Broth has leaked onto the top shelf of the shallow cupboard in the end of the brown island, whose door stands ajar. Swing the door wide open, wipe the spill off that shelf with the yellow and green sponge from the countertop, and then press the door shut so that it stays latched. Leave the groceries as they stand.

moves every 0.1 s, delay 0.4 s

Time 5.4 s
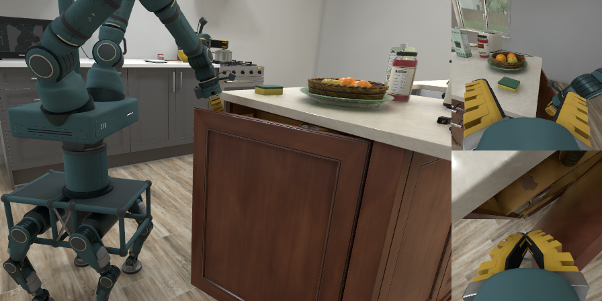C518 R497557536535593508521500402000e435460482 L493500590574507434433501425087e400434630

R479500468500507500500
R478500464500508500500
R477501458500509500500
R476501454500510500500
R477501451500512500500
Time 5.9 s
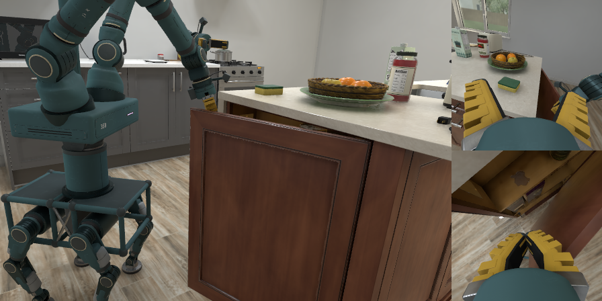C518 R490557526536593505515500401000e429455478 L493500590574507434433501425087e400434630

R479501449500513501500
R480501447500514501500
R482501446500515500500
R485501447500515500500
R487500445500515500500
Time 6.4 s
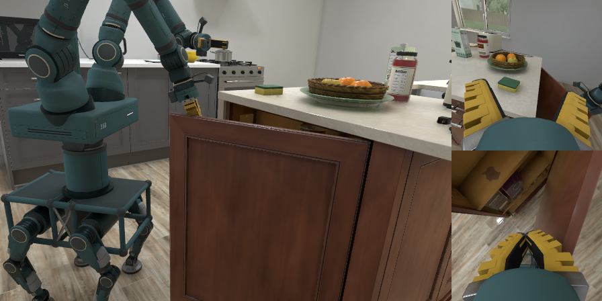C518 R478557502536593498495500400000e415448470 L493500590574507434433501425087e400434630

R488500445500515500500
R488500449500514500500
R492501468500509500500
hold
hold
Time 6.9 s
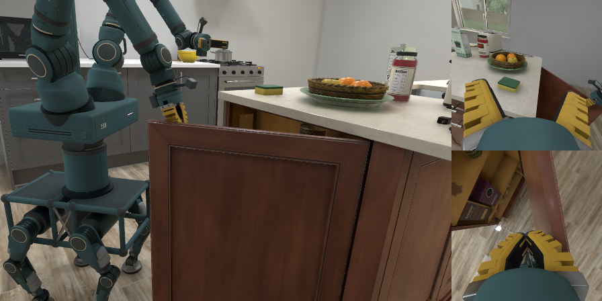C518 R469557473534593489468501405000e403444464 L493500590574507434433501425087e400434630

Le499501504
hold
hold
Le499502504
R500500500
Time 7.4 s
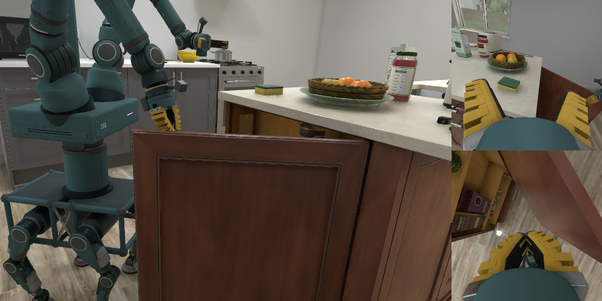C518 R466558465533593486460501408000e401444462 L493500590574507433433501426087e400434631

hold
Le499501504
hold
R498500488500503500500 L502501500500500502500
R494500466500509500500 L505503497501500504500
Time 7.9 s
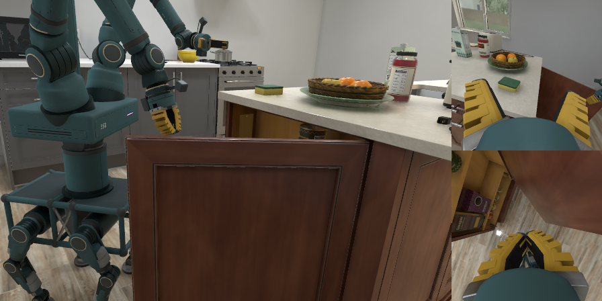C518 R466558465533593486461501408000e401444463 L493500590574507434433501425087e400434632

R493500448500513500500 L510506495502499508500
R493500442500514500500 L516510492503498512500
R496500444499513500500 L520512491503497516500e510505506
R499500444499512499500 L522514490504497518500
R502500443499511499500 L523514490504495518500
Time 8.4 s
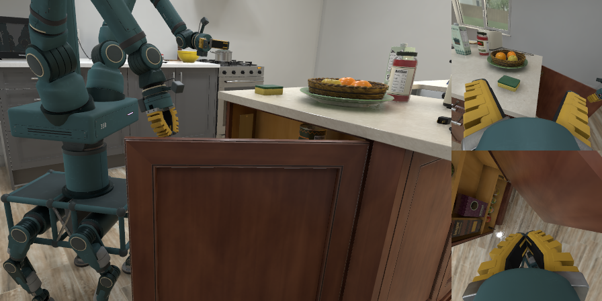C518 R464558453531593483451501413000e398444460 L495501589574513434434498425087e401435633

R504500442498510499500 L522512489505494517500
R506501444499508499500 L522511489506492517500
R508500446499507498500 L522510489506491516500e521512508
R511499448498507498500 L523508490506488514500e524519515
R512500452498506499500 L523505493506487513500e525520513
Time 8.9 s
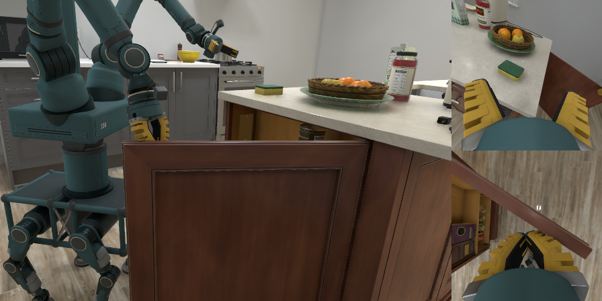C518 R463558423528593475434500425000e396449453 L506508583571540441442485420087e408439636

R514500455499504499500 L523502492506485512500e527515501
R514500458499503499500 L520504489506486511500
R514500460499503499500 L521503489507484509500
R514500465499503499500 L520504491507483507500
R513500469499502499500 L518503491506483505500
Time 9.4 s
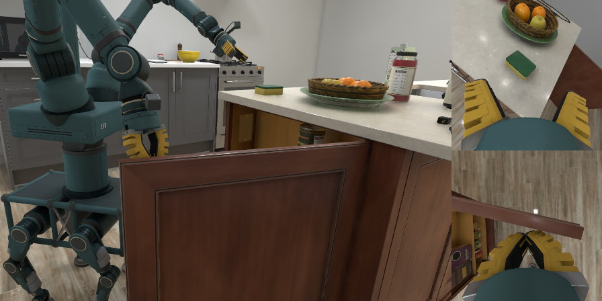C518 R468558397527592470426500433000e397459443 L518512578568563461464482408087e421447640

R513500472498502499500 L518503490506482503500
R512500475 L517504489506481502500
R512500479499501499500 L516505489506481500500
R510500480 L515505489506481499500
R510500483 L513504488505482497500
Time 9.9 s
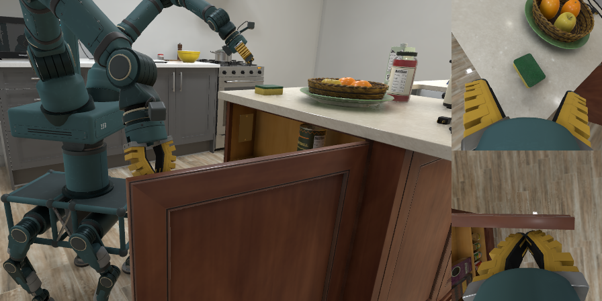C518 R474558378526591468423500436000e401471435 L528513572567573490495490401087e435451630

R509500485499501499500 L512504488505482496500
R509499487 L511505488505482495500
R507500488 L509505488504483494500
R506500490 L508505488504484493500
R505500492 L506504490503486494500
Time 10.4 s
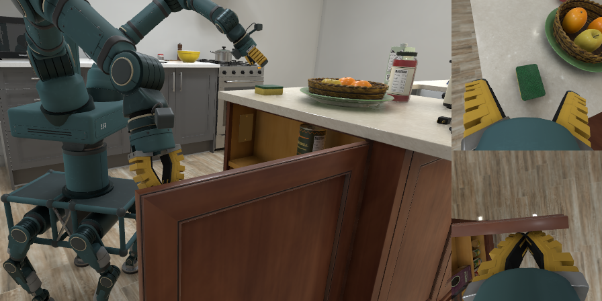C518 R479558368527590466422500438000e404481432 L535516566568571519528499404087e447456615

R504500495 L504503493502490495500
R502500497 L502501497501494497500
hold
hold
hold
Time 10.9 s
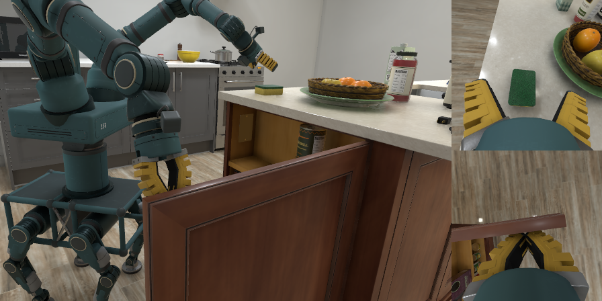C518 R482558363527590466422500438000e407486431 L539518560566563541553500415087e454462601

hold
L503507502
L505514506
R501500500 L508523510
L509528512
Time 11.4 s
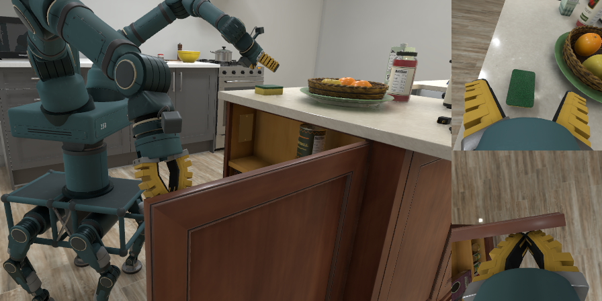C518 R482558363527590466422500438000e407487431 L539518560566562543554500416087e455462600

L510530511
L509527509
L506520506e507512504
L503511503
L501504501
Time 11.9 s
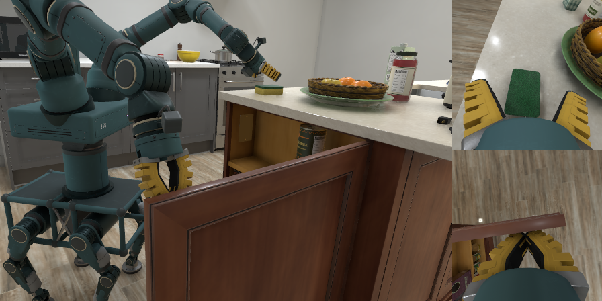C518 R482558363527590466422500438000e407487431 L543530564566562543554500416087e458468601

hold
hold
L500500500500500500460
L500500500500500500460
L500500500500500500460
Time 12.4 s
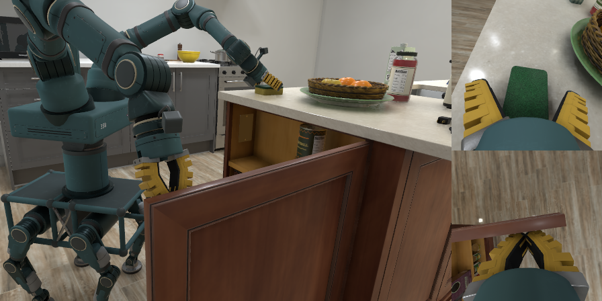C518 R482558363527590466422500438000e407487431 L545535566566562543554500416087e460471602

hold
L500500500500500500460
L500500500500500500477
hold
hold
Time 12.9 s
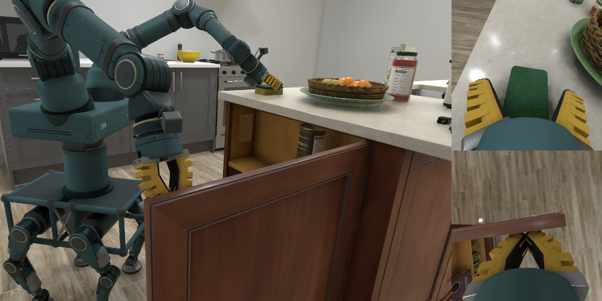C518 R482558363527590466422500438000e407487431 L545536566566562543554500416065e460471602

L498495500
L496486498
L495477496
L494474495
L495480496
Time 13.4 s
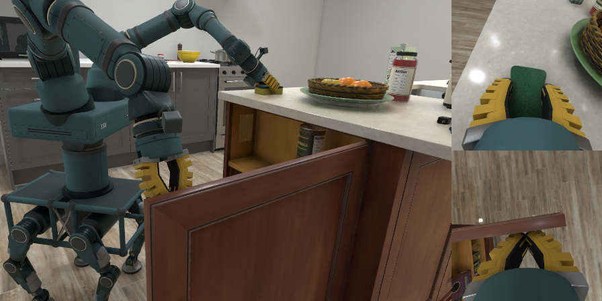C518 R482558363527590466422500438000e407487431 L545535566566562543554500416045e460471602

L498490498
L500498500
hold
hold
L493500494500501500500
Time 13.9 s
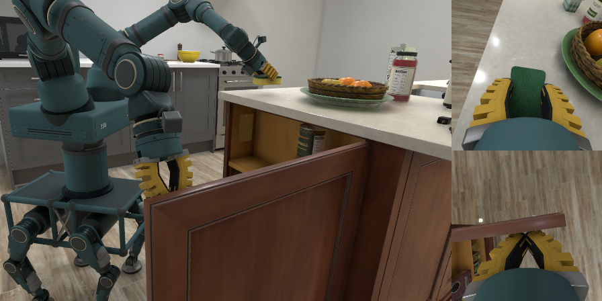C518 R482558363527590466422500438000e407487431 L542525564566562542554500416045e457466602

L485500487500502500500
L472499476500504500500
L464499469500505500500
L459499466500505500500
L458499465500505500500
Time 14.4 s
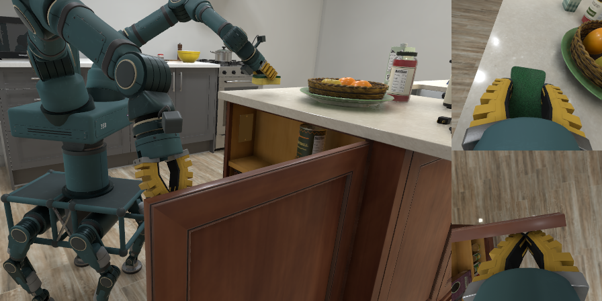C518 R483558363527590466422500438000e407487431 L540525562567562541553500415045e456464602

L457500464500505500500
L459501465500505501500
L460506465500505501500e498498484
L461513466500506500500e502503482
L467526471500506500500
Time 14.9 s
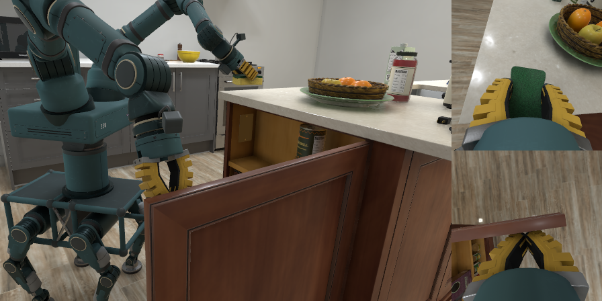C518 R482558363527590466422500438000e407487431 L518525545571561535545499411045e451458597

L474538477500506500500
L484548485500506501500
L493552492500505501500
L498555497500505500500
L500556498500505500500
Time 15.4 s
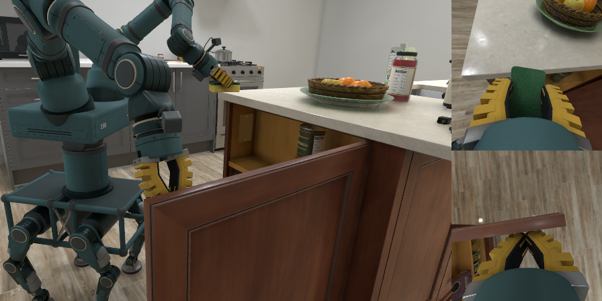C518 R482558363527590466422500438000e407487431 L499535530574561528535500406045e452460587

L501555499500505500500
L502554500500505500500e517538491
L505554503500504500500
L509553507500504500500
L517545512500504500500
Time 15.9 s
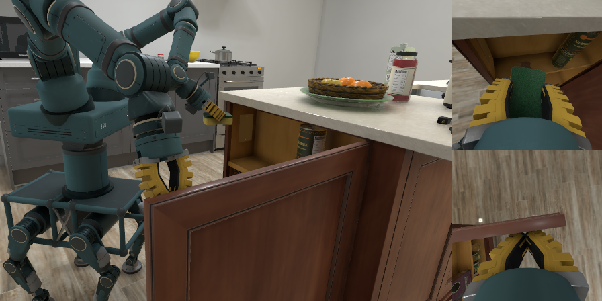C518 R482558363527590466422500438000e407487431 L498563528576561521527500404045e461476579

L523540518500503500500
L531531524499502500500
L534522526499502500500
L538514529
L537509530
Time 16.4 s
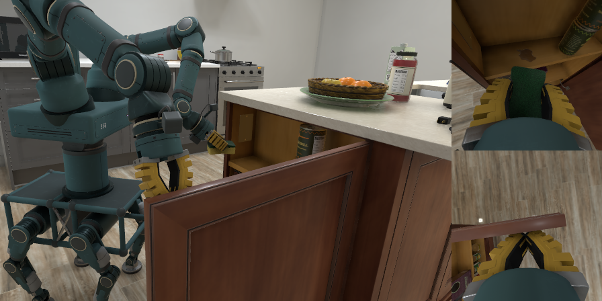C518 R482558363527590466422500438000e407487431 L505589532577561516520501402045e468494578

L539507531
L538507530
L534509527
L529511524
L500500500
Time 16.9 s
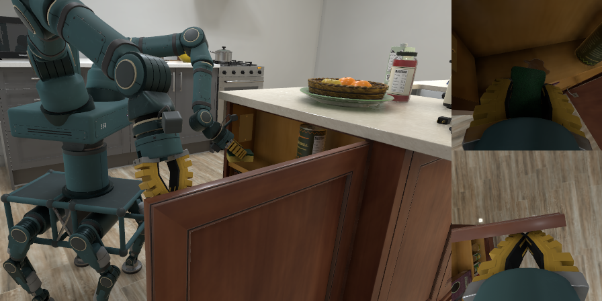C518 R482558363527590466422500438000e407487431 L524597546578561515519500402045e471500589

hold
hold
L501501500
hold
hold
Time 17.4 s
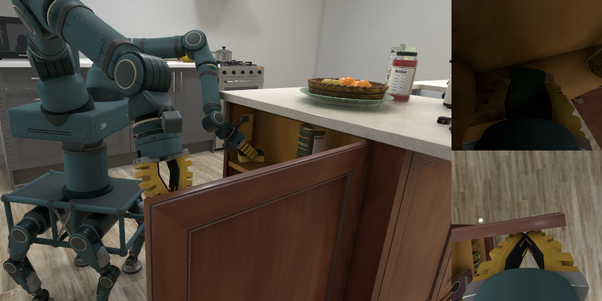C518 R482558363527590466422500438000e407487431 L531598552578561514518500402045e471502592

Le499495493
Le497489483
Le495484475
Le494485472
Le494488473
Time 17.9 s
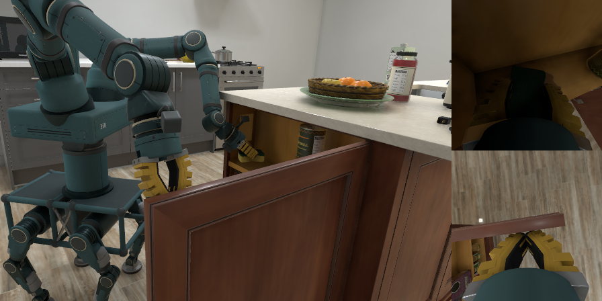C518 R482558363527590466422500438000e407487431 L532599552578561514519500402045e471502591

Le493490472
Le493491475
R500500500
hold
hold
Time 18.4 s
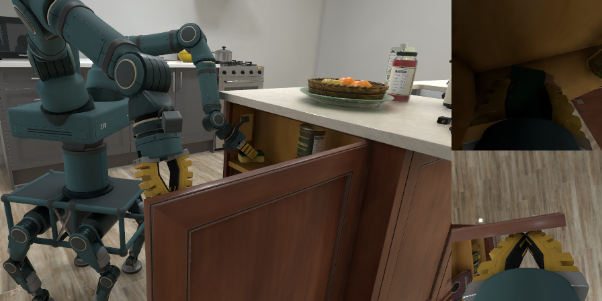C518 R483558363527590466422500438000e407487431 L532599552578561514518499402045e468495577

hold
R500500500 L503501502500496500500
L506502505500492500500
L509504508500487501500
L511506510501483500500
